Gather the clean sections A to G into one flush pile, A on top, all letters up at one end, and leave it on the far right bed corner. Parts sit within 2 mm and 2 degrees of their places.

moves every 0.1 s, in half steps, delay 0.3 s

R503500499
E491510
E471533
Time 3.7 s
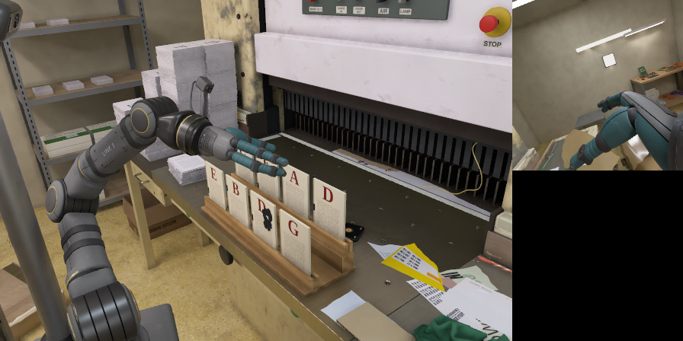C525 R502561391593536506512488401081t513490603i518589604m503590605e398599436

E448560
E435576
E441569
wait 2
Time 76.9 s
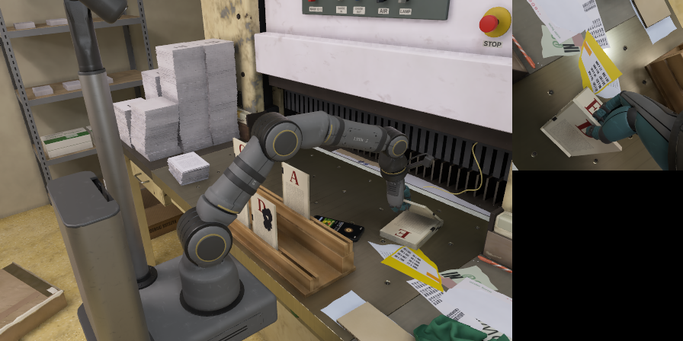C525 R593646493557561554457579456002t513531604i517546605m503546605e505577453

R485544487491500510500t500499500i500500499m500501500
R489538490488502511500t500498500i500501500
R492534493487502513500t500498500i500501500m500501500
R496530494487502515500t500497500i500502500m500502500
R499526497484502516500t500494500i500506499m500507499
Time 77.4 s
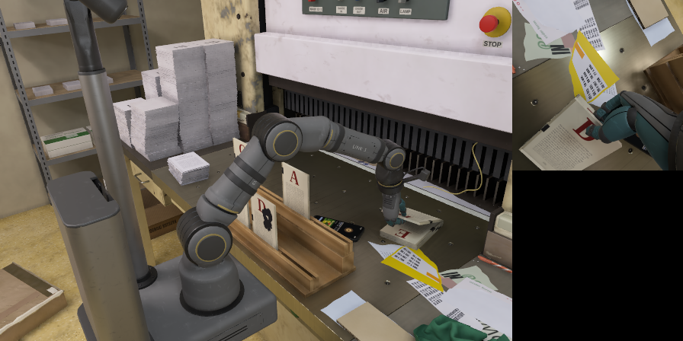C525 R589655490555566551454575452004t513531605i518547606m503547606e506578453

R501522498484500518500t500488500i500513499m500511499
R500518500483500520500t500485500i500519499m500515500
R502514501486500516500t500483500i499524498m500517500
R502512501489500513500t500487500i500515500m500514500
R502510501492500510500i500505501m501510500
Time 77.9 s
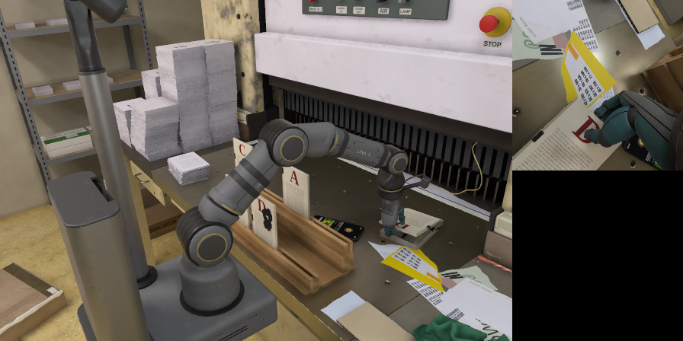C525 R588662489548576544446565446018t512524605i518554605m503554605e509583457

R500510500495500509500i500498501m501506499
R500510500m501504500
R500510500m500500499
R500510500m500498500
R501508498
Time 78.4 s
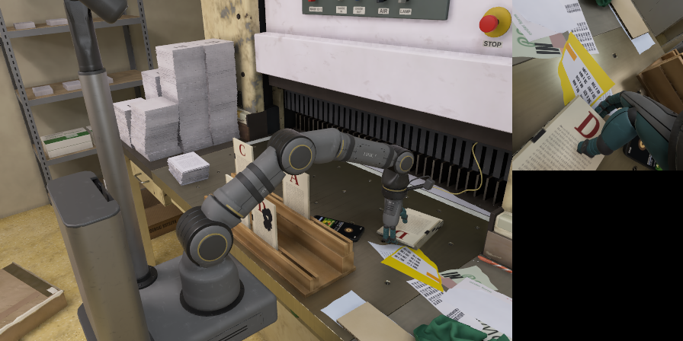C525 R588664489541583538441555442056t512506605i517574605m504574605e513589460

R497508495503500499500
R494504492
R489500488506500496500
R487498487506500494500
R489498488506500494500
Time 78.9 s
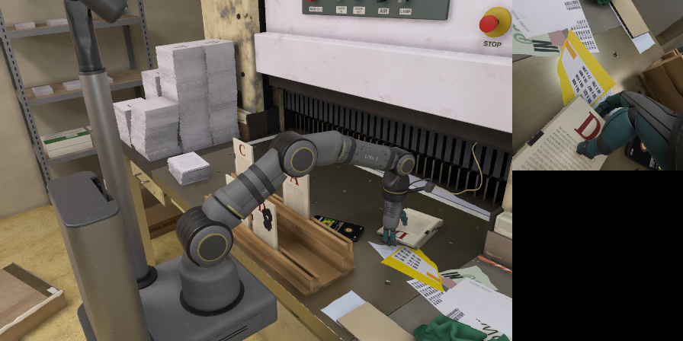C525 R588667489539584537440554441055t512506605i517573605m504573605e514590460

hold
R497498497
hold
hold
hold
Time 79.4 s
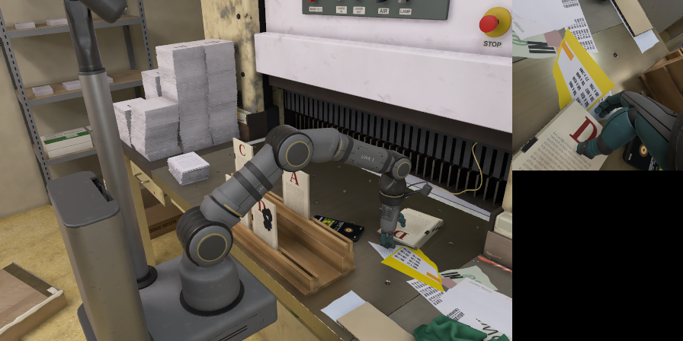C525 R586666487542581540442558443055t512506605i517573605m504573605e511586458

R496486513500490500500
R491476527502482501500
R492476531502478501500
R497484522502480501500
R504494514500486500500
R509498511
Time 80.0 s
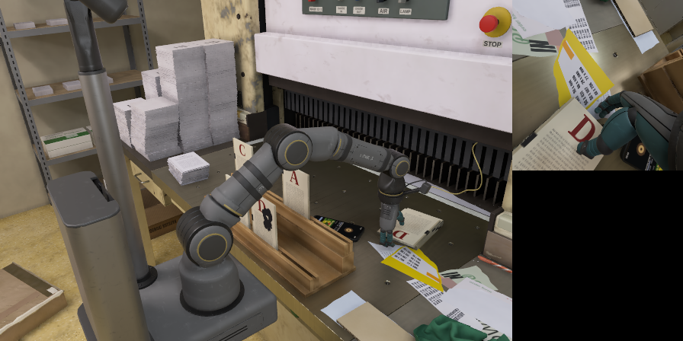C525 R585665488541581542444559442055t512506605i517573605m504573605e511585458

R511500510
R510500509
R510500509
R508498509
R508500507i501500500
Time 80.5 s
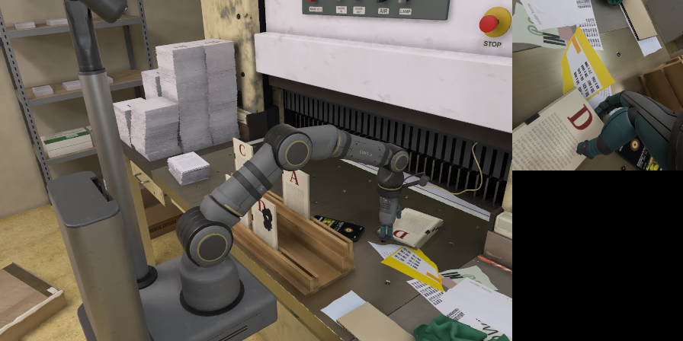C525 R585663492537581546449559437055t512506605i517573605m504573605e511586459

R506500506
R507500504
R505498504
hold
Ri499499500
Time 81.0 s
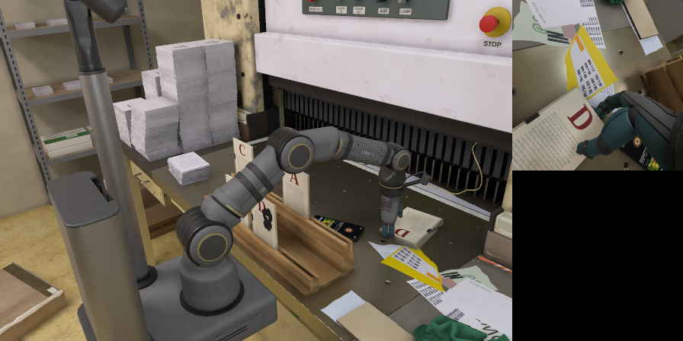C525 R587663494536581546449559437055t512506605i518573605m504573605e513588460

R502500501
hold
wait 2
R497496497
R492490493500498500500
R482476496494492498500
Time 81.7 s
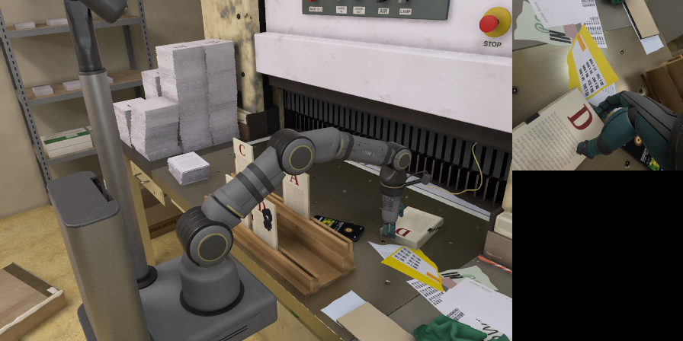C525 R588663494537581546449559437055t512506605i517573605m504573605e513589460

R472462503489484494500t500502500i501497500m500497500
R460452514484476491500t500507500i501491500m500492500
R448446523480468485500t500511500i500488500m500488500
R439442530475458481500t500511500i500489500m500488500
R430440538473452480500t500510500i500495500m500495500
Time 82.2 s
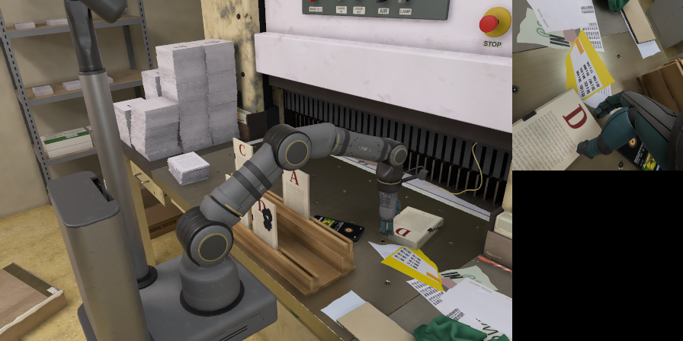C525 R585660494536582545454558433052t512506605i518571605m504572605e511586460

R422440544470446477500t500503500i500497500m500496500
R417440548470442477500t500501500i499500500m499500500
R411438553470438475500t501503499i500496500m500498500
R408438556471436473500t500502500i500499500
R405438559471436473500t500504499i500498500m500499500
